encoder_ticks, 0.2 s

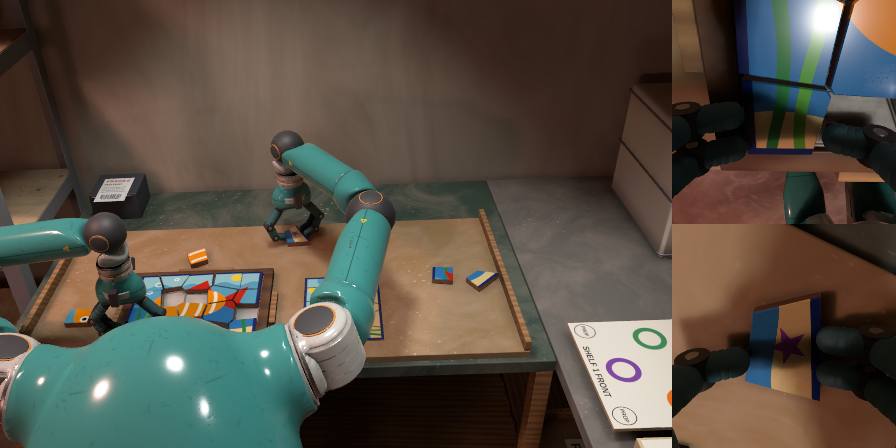R joints 122 52 -73 60 -88 94 -76, 676 -196 27, 1 1 -100, 35 -94 0, 39, tips 0 -29 130, 12 27 131, -12 27 130. L joints 114 67 -58 136 -78 97 0, 367 125 40, 0 0 -100, -11 -99 0, 45, tips 0 32 130, 12 -31 131, -12 -30 131. Torso joints 265. Base. Camera -623 -215 900, 84 -5 -55, -9 -100 -4
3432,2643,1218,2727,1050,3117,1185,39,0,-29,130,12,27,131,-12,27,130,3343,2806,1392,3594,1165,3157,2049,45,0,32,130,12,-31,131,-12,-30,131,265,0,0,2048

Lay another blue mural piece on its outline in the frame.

3433,2643,1218,2727,1051,3118,1185,24,0,-18,125,12,18,127,-12,18,127,3344,2806,1393,3593,1167,3158,2049,46,0,32,130,12,-31,131,-12,-30,131,265,0,0,2048
